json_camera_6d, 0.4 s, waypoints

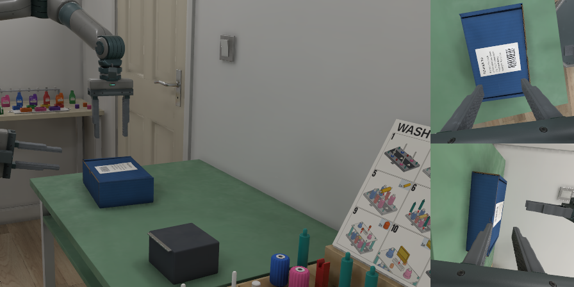R -459 43 1510, 89 11 44, 20 -97 -16, 40. L -320 -32 1606, -3 97 24, -91 7 -40, 76. Base. Camera 1298, 4 -97 -24
{"right": {"position": [-0.459, 0.043, 1.510], "rotation": [-0.407, -0.228, 0.884, 0.197, -0.967, -0.159], "gripper": 0.040}, "left": {"position": [-0.320, -0.032, 1.606], "rotation": [0.407, 0.230, -0.884, -0.913, 0.066, -0.403], "gripper": 0.076}, "base": [0.000, 0.000, 0.000]}

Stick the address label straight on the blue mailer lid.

{"right": {"position": [-0.460, 0.043, 1.510], "rotation": [-0.407, -0.229, 0.884, 0.197, -0.967, -0.159], "gripper": 0.040}, "left": {"position": [-0.325, -0.045, 1.617], "rotation": [0.408, 0.233, -0.883, -0.912, 0.063, -0.405], "gripper": 0.076}, "base": [0.000, 0.000, 0.000]}
